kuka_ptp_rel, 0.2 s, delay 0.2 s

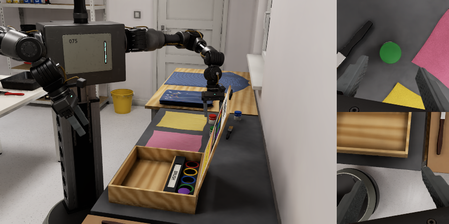R joints 116 38 -122 113 -39 8 102, 539 -160 275, 19 44 -88, 91 -42 -1, 80. L joints 100 102 -117 114 -61 -7 80, 309 582 117, 23 -8 -97, -32 -95 0, 70. Torso joints 734. Base. Camera 1540 -438 693, -80 49 -34, 51 86 2

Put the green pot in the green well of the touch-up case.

R: PTP_REL {A1 0.06, A2 0.11, A3 0.00, A4 0.18, A5 -0.01, A6 -0.08, A7 0.03}
L: PTP_REL {A1 -2.28, A2 -2.87, A3 -3.99, A4 -2.26, A5 6.42, A6 -0.50, A7 -0.08}
